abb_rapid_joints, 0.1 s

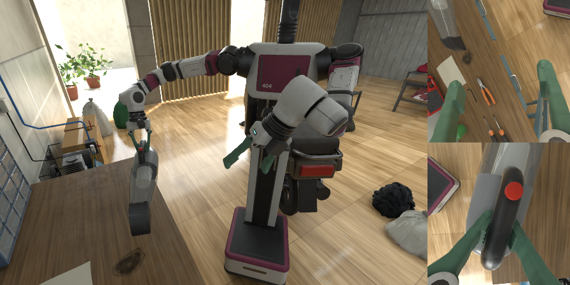R joints -16 80 77 -83 63 129, 330 -515 208, 23 14 -96, 46 -89 -1, 12. L joints 66 -2 54 -143 106 -119, 516 -70 336, -7 -45 -89, -51 78 -36, 100. Torso joints 887. Camera 952 -35 639, -84 -24 -48, -27 96 -1
T_ROB_R: MoveAbsJ [-16.0,79.5,76.7,-82.9,63.0,129.0], vmax, fine, tool0;
T_ROB_R: g_MoveTo 12.4;
T_ROB_L: MoveAbsJ [65.5,-1.6,53.7,-142.6,106.3,-118.9], vmax, fine, tool0;
T_ROB_L: g_MoveTo 100.0;
Set_torso [886.8];

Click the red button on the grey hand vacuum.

T_ROB_R: MoveAbsJ [-15.5,75.3,66.9,-82.5,62.5,119.7], vmax, fine, tool0;
T_ROB_R: g_MoveTo 0.0;
T_ROB_L: MoveAbsJ [65.2,-1.5,54.3,-142.6,106.6,-118.9], vmax, fine, tool0;
